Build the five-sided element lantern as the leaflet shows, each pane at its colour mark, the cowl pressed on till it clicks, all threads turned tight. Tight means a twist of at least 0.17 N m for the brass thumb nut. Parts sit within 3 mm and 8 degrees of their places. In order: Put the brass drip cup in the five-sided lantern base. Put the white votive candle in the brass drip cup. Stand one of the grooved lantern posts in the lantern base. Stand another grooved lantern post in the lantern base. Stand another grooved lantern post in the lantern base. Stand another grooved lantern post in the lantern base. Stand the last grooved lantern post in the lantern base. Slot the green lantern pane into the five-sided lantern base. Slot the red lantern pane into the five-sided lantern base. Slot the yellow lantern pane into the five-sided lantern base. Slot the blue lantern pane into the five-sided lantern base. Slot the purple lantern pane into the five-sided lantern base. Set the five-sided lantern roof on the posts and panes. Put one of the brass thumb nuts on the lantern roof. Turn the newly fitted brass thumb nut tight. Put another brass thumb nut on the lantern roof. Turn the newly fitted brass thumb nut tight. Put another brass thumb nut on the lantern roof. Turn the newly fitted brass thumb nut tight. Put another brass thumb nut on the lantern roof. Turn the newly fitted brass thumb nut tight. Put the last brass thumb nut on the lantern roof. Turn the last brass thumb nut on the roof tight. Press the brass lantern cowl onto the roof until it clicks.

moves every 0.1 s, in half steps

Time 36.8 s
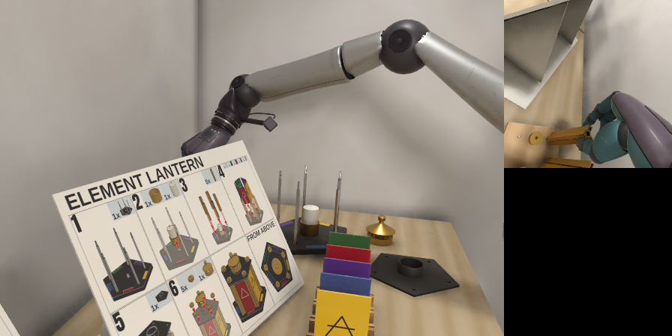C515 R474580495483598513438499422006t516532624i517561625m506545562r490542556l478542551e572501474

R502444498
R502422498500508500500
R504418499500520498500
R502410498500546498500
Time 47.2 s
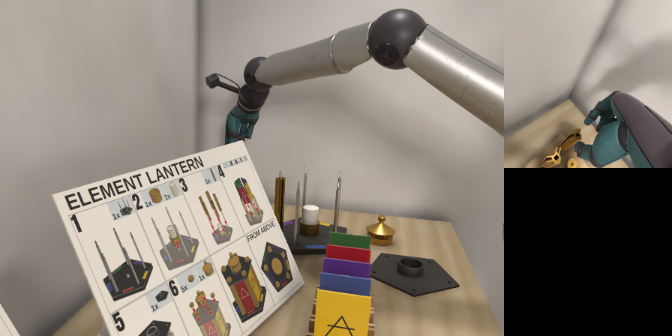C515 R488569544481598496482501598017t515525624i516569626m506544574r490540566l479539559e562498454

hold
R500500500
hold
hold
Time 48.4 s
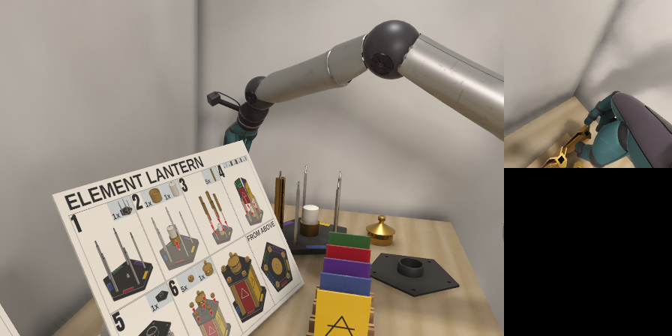C515 R487580545480598496480500598017t515525624i516569626m506544574r490540566l479539559e561502456

hold
Rt500505500i500494500
hold
Rt500505500i500494500
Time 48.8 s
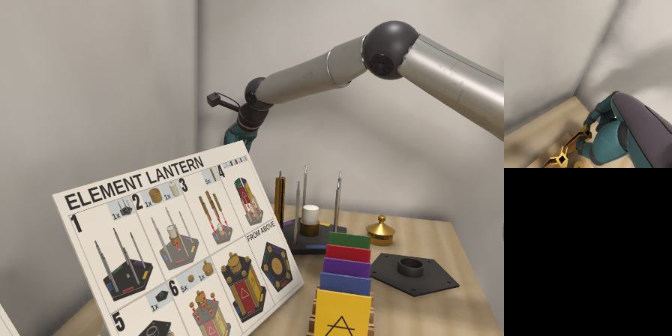C515 R487580545480598496480500598010t515529624i516564626m506544574r490540566l479539559e561503456

Rt500504500i500493500
Rt499500500i500498500
Rt501511497i502488496m500500499r500500499l500500499
Rt502523491i504477490m500500497r500500497l501500498
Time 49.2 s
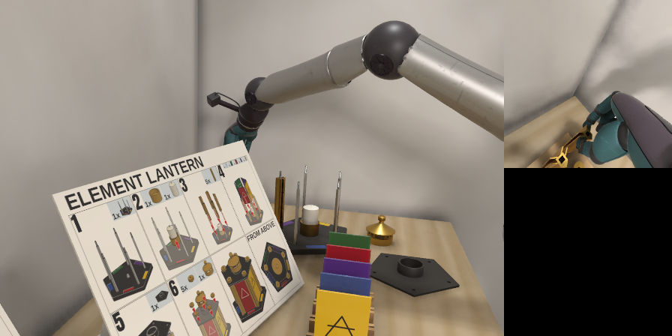C515 R487580545480598496480500598007t515530624i516561626m506544573r490540565l479539559e561503456

Rt503531487i505471486l501500497
Rm500500497r500500497
Rt504529488m500500497r500500497l501500497
Rm500500497r500500497
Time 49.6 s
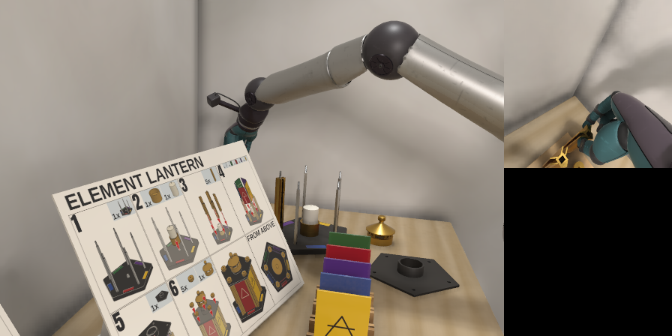C515 R487580545480598496480500598005t514532624i516560625m507544569r490540561l479539555e561503456

Rm500500497r500500497l500501498
Rm500500497r500500497l500500498
hold
Rt505529488m500500497r500501498l500501498
hold
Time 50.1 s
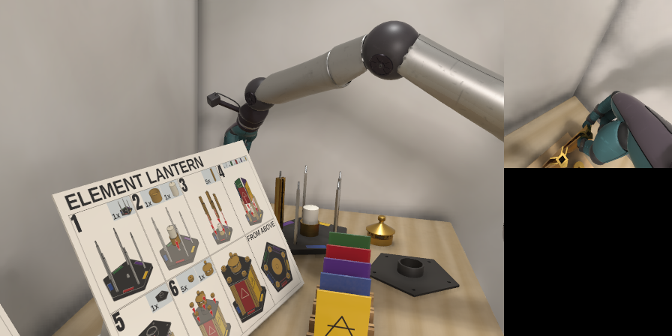C515 R487580545480598496480500598005t515532624i517560625m507544566r490540558l479539552e561503456

hold
R502496498m500501498r499501499l500501499
hold
hold
R502470498r500502499l500501500
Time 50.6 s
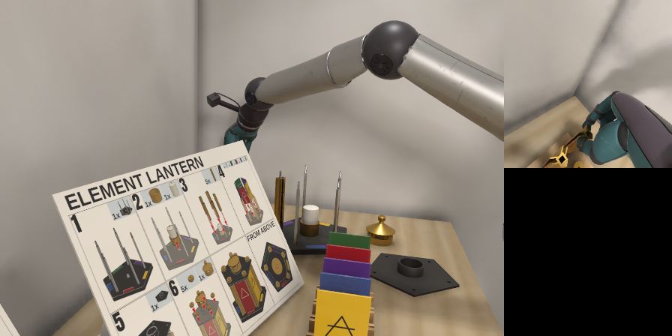C515 R487580545480598496480500598006t515531624i517560625m507545563r490542557l478541551e561503456

R502442498
R502416498500498502500
R507404497500494500500e517464495
R519388493500482500500
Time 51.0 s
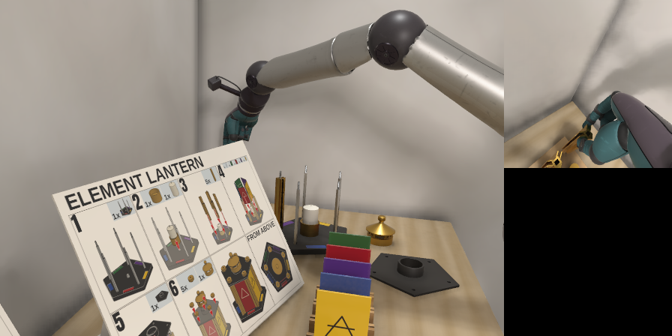C515 R487569544479598495478500598006t515531624i517560625m507545563r490543556l478542551e563497455

R537374486500472500500
R569376475500464500500
R595392461500460500500
R622422448500460500500
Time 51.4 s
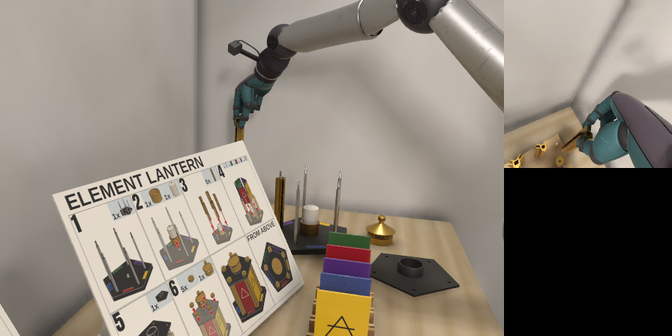C515 R497548541481598492460500592006t515531624i517560625m507545563r490543556l478542551e576480454

R635446440500462500500t505529487
R642464437500466500500
R644472438498466500500
R646476436498466500500
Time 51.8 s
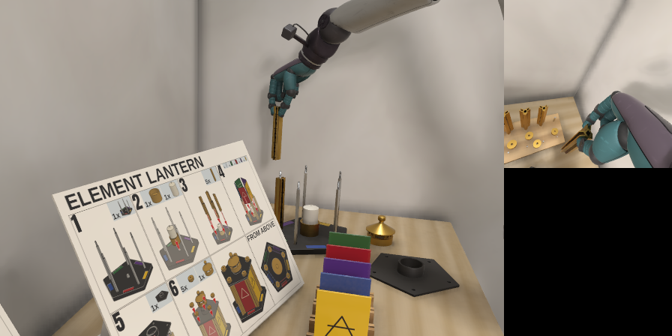C515 R521541531483598488442499581006t516532624i516560625m507545563r490543556l478542551e599462449

R646480438498466498500
R641486439500468498500
R628494443498468500500
R602506456498472500500
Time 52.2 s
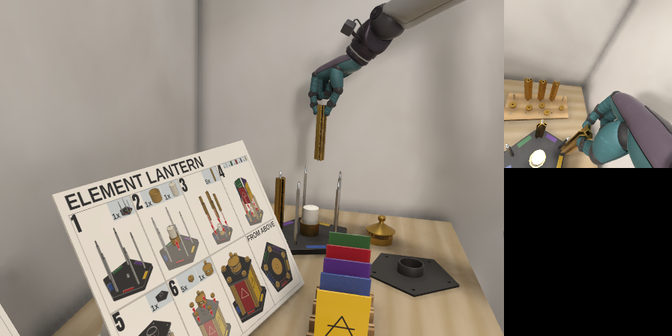C515 R542538521485598486429499570006t516532624i516560625m507545563r490543556l478542551e619455442

R572516469498478500500
R541516484498486500500
hold
hold
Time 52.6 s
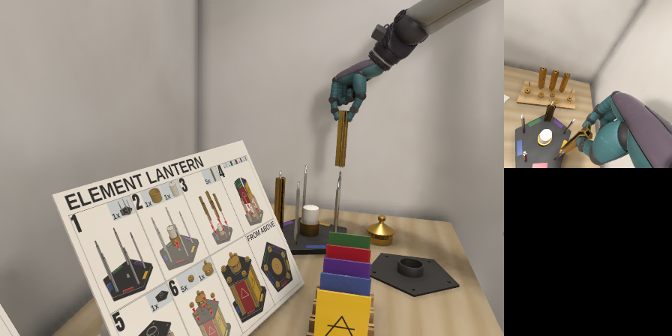C515 R554541516487598484421500561006t516532624i516560625m507545563r490543556l478542551e623453440

hold
hold
hold
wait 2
R502500500
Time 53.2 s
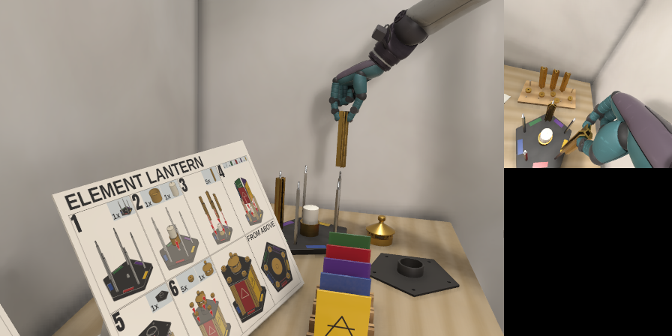C515 R554541516487598483420500560006t516532624i516560625m507545563r490543556l478542551e623453441

hold
hold
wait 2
R502500498502502500500
R503504496502504502500
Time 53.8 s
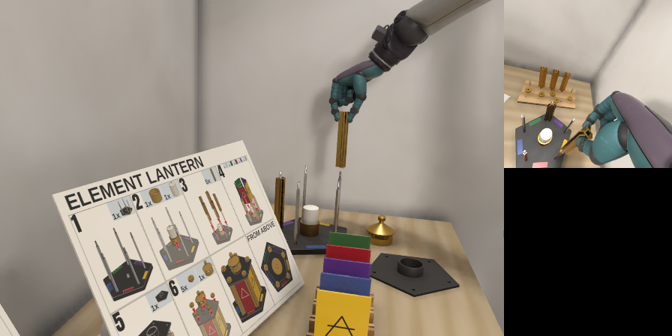C515 R554541516487598483420500561006t516532624i516560625m507545563r490543556l478542551e623454441

R503506496502506502500
R503506494502506502500
R503506496
R501506496
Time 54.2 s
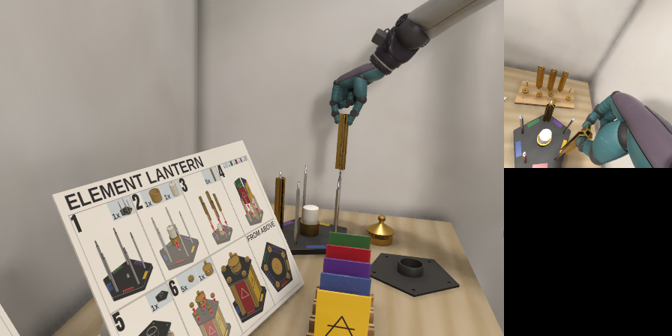C515 R554543516486598485422498563006t516532624i516560625m507545563r490543556l478542551e623453440

R500508500
R502508500
R502510500
R502510498
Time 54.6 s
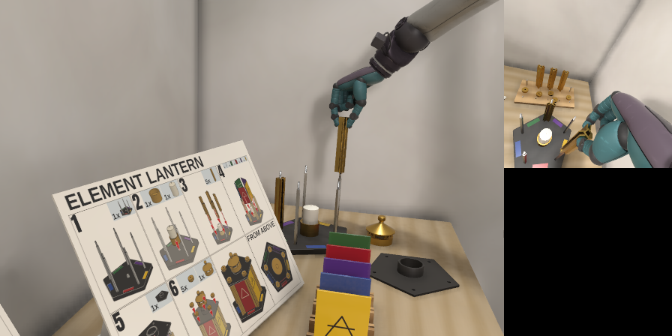C515 R554544516486598485422498563006t516532624i516560625m507545563r490543556l478542551e623453441

R500510498
R500512498
R502512498
R502512498
